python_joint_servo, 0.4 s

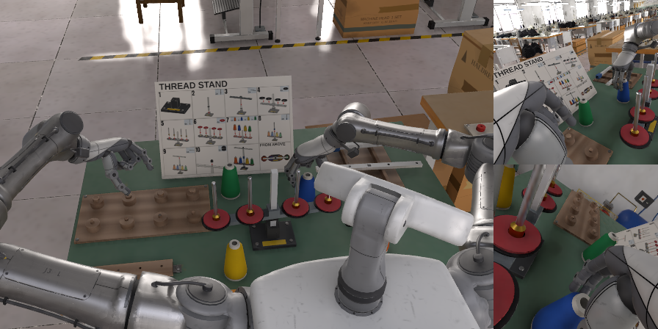R joints 75 50 -70 96 101 -53 -24, 671 -81 87, 0 0 -100, 18 98 0, 52, tips 13 17 134, 25 86 136, 7 85 135, -11 43 72. L joints 75 97 -70 104 144 -52 -18, 567 367 244, -17 -45 -87, -81 57 -14, 47, tips 12 -8 134, 16 -94 136, 7 -47 80, -11 -43 72. Torso joints 560. Base. Camera -358 210 1028, 76 -9 -64, -12 -99 -1
right.servo_j([1.306, 0.871, -1.216, 1.677, 1.761, -0.932, -0.414])
right.gripper.move(0.052)
right.move_thumb(0.013, 0.017, 0.134)
right.move_index(0.025, 0.086, 0.136)
right.move_middle(0.007, 0.085, 0.135)
right.move_ring(-0.011, 0.043, 0.072)
left.servo_j([1.311, 1.700, -1.213, 1.823, 2.515, -0.899, -0.311])
left.gripper.move(0.047)
left.move_thumb(0.012, -0.008, 0.134)
left.move_index(0.016, -0.094, 0.136)
left.move_middle(0.007, -0.047, 0.080)
left.move_ring(-0.011, -0.043, 0.072)
torso.move(0.560)
base.move(0.000, 0.000, 0.000)

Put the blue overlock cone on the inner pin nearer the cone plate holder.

right.servo_j([1.301, 0.869, -1.217, 1.677, 1.756, -0.928, -0.414])
right.gripper.move(0.051)
right.move_thumb(0.013, 0.018, 0.134)
right.move_index(0.025, 0.084, 0.136)
right.move_ring(-0.010, 0.043, 0.072)
left.gripper.move(0.046)
